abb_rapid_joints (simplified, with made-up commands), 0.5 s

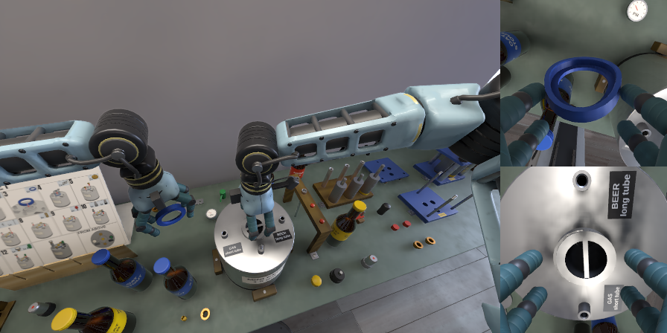R joints 116 20 -107 115 -70 74 73, 353 -11 966, 0 0 -100, -97 -26 0, 67, tips 19 -42 131, 19 42 132, -19 42 132, -19 -42 132. L joints 117 61 -105 132 -74 87 14, 345 187 990, -2 -1 -100, 57 -82 0, 61, tips 18 38 131, 19 -39 131, -19 -40 131, -19 39 131. Torso joints 665. Base. Head 0 45. Camera 134 1 1367, 71 0 -71, 0 -100 0
T_ROB_R: MoveAbsJ [116.1,20.3,-107.0,114.7,-70.4,73.8,73.2], v10, fine, tool0;
T_ROB_R: g_MoveTo 67.3;
T_ROB_R: Set_thumb [18.6,-41.8,131.2];
T_ROB_R: Set_index [18.6,41.7,131.6];
T_ROB_R: Set_middle [-18.6,41.7,131.6];
T_ROB_R: Set_ring [-18.6,-41.8,131.6];
T_ROB_L: MoveAbsJ [116.6,61.3,-105.3,132.3,-74.0,87.4,13.7], v10, fine, tool0;
T_ROB_L: g_MoveTo 60.6;
T_ROB_L: Set_thumb [18.3,37.8,130.9];
T_ROB_L: Set_index [18.6,-39.1,131.0];
T_ROB_L: Set_middle [-18.6,-39.6,131.1];
T_ROB_L: Set_ring [-18.6,38.9,131.2];
Set_torso [664.8];
Set_base [0.0,0.0,0.0];
Set_head [-0.1,45.0];

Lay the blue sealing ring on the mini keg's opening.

T_ROB_R: g_MoveTo 67.5;
T_ROB_R: Set_thumb [18.6,-42.0,131.2];
T_ROB_R: Set_index [18.6,42.1,131.6];
T_ROB_R: Set_middle [-18.6,42.1,131.6];
T_ROB_R: Set_ring [-18.6,-42.1,131.6];
T_ROB_L: MoveAbsJ [108.3,64.6,-112.7,126.4,-78.3,79.7,3.2], v150, fine, tool0;
T_ROB_L: g_MoveTo 58.6;
T_ROB_L: Set_thumb [18.3,37.5,130.8];
T_ROB_L: Set_index [18.6,-38.2,131.0];
T_ROB_L: Set_middle [-18.6,-39.5,131.1];
Set_base [-0.2,-0.1,0.0];
